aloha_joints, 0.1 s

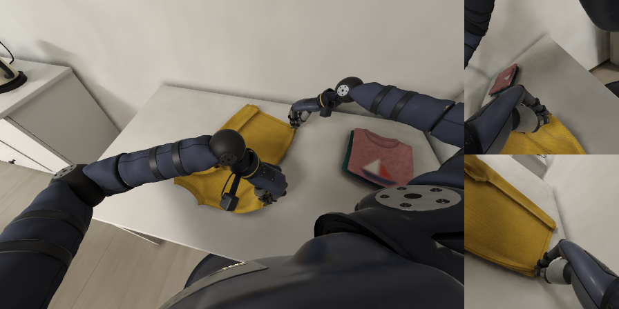R joints 36 84 -50 95 100 -43 -27, 492 -453 30, -1 0 -100, 87 49 -1, 0, tips 15 42 125, 22 51 126, 8 52 126, -12 47 122, -28 49 109. L joints 67 0 -84 107 80 -65 -17, 250 -182 68, -1 -1 -100, 50 86 -2, 0, tips 16 -39 125, 22 -52 126, 5 -48 125, -13 -47 122, -28 -49 109. Torso joints 612. Base. Head -22 54. Camera 117 -28 534, 54 -22 -81, -37 -93 0
[1.167, -0.005, -1.471, 1.872, 1.399, -1.143, -0.299, 0.00, 0.016, -0.039, 0.125, 0.022, -0.052, 0.126, 0.005, -0.048, 0.125, -0.013, -0.047, 0.122, -0.028, -0.049, 0.109, 0.632, 1.461, -0.873, 1.663, 1.745, -0.759, -0.479, 0.00, 0.015, 0.042, 0.125, 0.022, 0.051, 0.126, 0.008, 0.052, 0.126, -0.012, 0.047, 0.122, -0.028, 0.049, 0.109, 0.612, 0.000, 0.000, 0.000, -0.381, 0.950]

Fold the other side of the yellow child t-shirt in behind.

[1.180, 0.032, -1.425, 1.871, 1.470, -1.158, -0.377, 0.00, 0.021, -0.083, 0.100, 0.018, -0.025, 0.112, 0.005, -0.037, 0.118, -0.013, -0.048, 0.122, -0.028, -0.049, 0.109, 0.668, 1.430, -0.862, 1.653, 1.688, -0.832, -0.432, 0.00, 0.021, 0.086, 0.100, 0.019, 0.027, 0.113, 0.005, 0.038, 0.118, -0.012, 0.047, 0.122, -0.027, 0.050, 0.109, 0.612, 0.000, 0.000, 0.000, -0.378, 0.950]
